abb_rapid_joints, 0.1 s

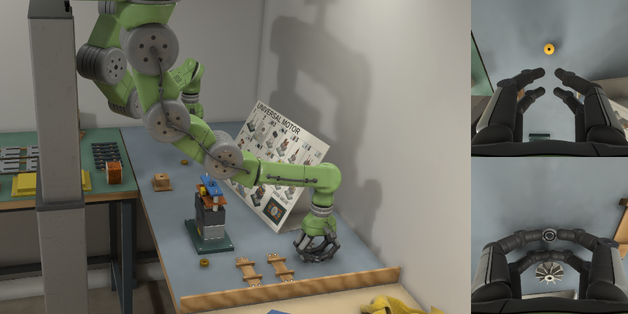R joints -1 13 27 40 151 96 -30, 547 -192 797, 0 0 -100, -100 -3 0, 17, tips 18 -16 130, 18 17 130, -18 6 129, -18 -6 129. L joints 42 -36 64 73 136 125 -85, 318 410 910, 0 0 -100, 100 1 0, 14, tips 18 15 147, 18 -15 146, -18 -15 147, -18 15 147. Torso joints 823. Base. Camera -103 -1388 1703, 29 86 -42, 96 -29 7
T_ROB_R: MoveAbsJ [-0.6,12.7,26.8,40.5,151.3,95.6,-29.9], vmax, fine, tool0;
T_ROB_R: g_MoveTo 17.2;
T_ROB_R: Set_thumb [18.2,-16.1,129.8];
T_ROB_R: Set_index [18.4,17.1,129.5];
T_ROB_R: Set_middle [-18.4,6.1,129.3];
T_ROB_R: Set_ring [-18.4,-5.9,129.3];
T_ROB_L: MoveAbsJ [41.9,-36.3,64.1,72.8,135.9,125.4,-85.2], vmax, fine, tool0;
T_ROB_L: g_MoveTo 14.4;
T_ROB_L: Set_thumb [18.5,15.3,146.6];
T_ROB_L: Set_index [18.4,-15.1,146.4];
T_ROB_L: Set_middle [-18.4,-14.8,146.9];
T_ROB_L: Set_ring [-18.4,14.9,146.9];
Set_torso [822.9];
Set_base [0.0,0.0,0.0];

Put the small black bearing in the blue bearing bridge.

T_ROB_R: g_MoveTo 2.2;
T_ROB_R: Set_thumb [18.2,-13.0,128.7];
T_ROB_R: Set_index [18.4,10.9,127.4];
T_ROB_R: Set_middle [-18.4,1.0,126.7];
T_ROB_R: Set_ring [-18.4,-0.8,126.6];
T_ROB_L: g_MoveTo 14.3;
T_ROB_L: Set_thumb [18.5,15.2,147.0];
T_ROB_L: Set_index [18.4,-15.0,147.0];
T_ROB_L: Set_middle [-18.4,-15.1,147.0];
T_ROB_L: Set_ring [-18.4,15.2,147.0];
